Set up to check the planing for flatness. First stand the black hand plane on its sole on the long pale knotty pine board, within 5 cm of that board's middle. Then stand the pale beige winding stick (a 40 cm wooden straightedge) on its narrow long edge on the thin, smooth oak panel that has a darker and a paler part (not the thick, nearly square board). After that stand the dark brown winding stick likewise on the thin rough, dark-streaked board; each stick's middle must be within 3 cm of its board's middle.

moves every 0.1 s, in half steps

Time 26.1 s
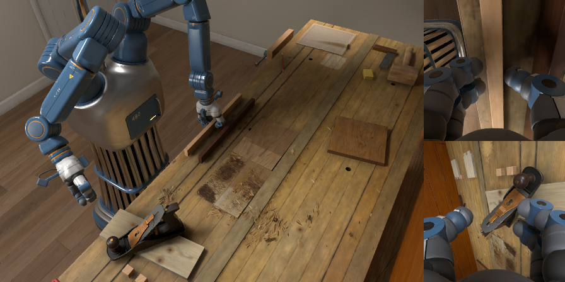C546 R407698392549566443457575549048t500464616i515534617m485534617e423615466 L492745513516599502582488444022t500523616i515478618m485478618e477619540

Lt500495500i500506500m500505500
Lt500495500i500506500m500506500
Lt500495500i500506500m500506500
Lt500496498i500504498m500504498
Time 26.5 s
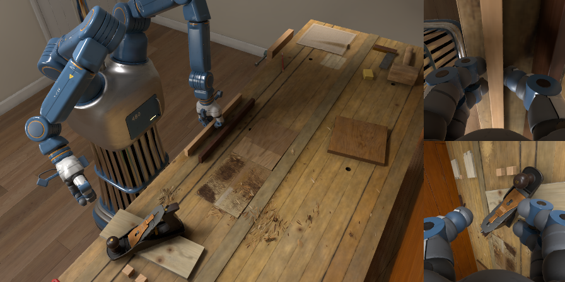C546 R407698392549566443457575549048t500464616i515534617m485534617e423615466 L492745513516599502582488444013t500519617i515483619m485483618e477619540

Lt500488492i500510494m500510494
Lt500481485i500516489m500515489
L500498500t500480484i500517488m500517488
L500486500t500480486i500519488m500518488
